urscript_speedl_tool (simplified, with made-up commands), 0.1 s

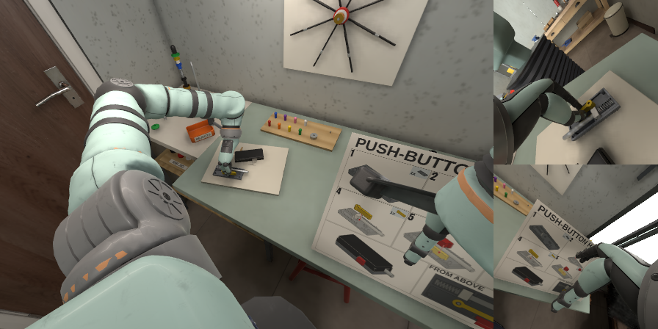R 195 272 113, 0 100 0, 77 0 63, 81, tips 13 -10 103, 18 89 104, 3 90 105. L -119 534 443, 0 100 -1, 21 1 98, 0, tips 13 -31 104, 14 -46 105, 6 -38 53. Camera 567, -9 75 65, 99 11 0

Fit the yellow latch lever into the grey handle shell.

right: speedl(in_tool([0.000, 0.000, 0.000, 0.00, 0.00, 0.00]), a=5)
right: rq_move(0)
right: set_thumb([0.000, 0.000, 0.000])
right: set_index([0.000, 0.000, 0.000])
right: set_middle([0.000, 0.000, 0.000])
left: speedl(in_tool([-0.002, -0.003, -0.006, 0.00, 0.00, 0.00]), a=5)
left: rq_move(255)
left: set_thumb([-0.009, 0.040, 0.010])
left: set_index([-0.005, -0.040, 0.010])
left: set_middle([0.000, 0.000, 0.000])
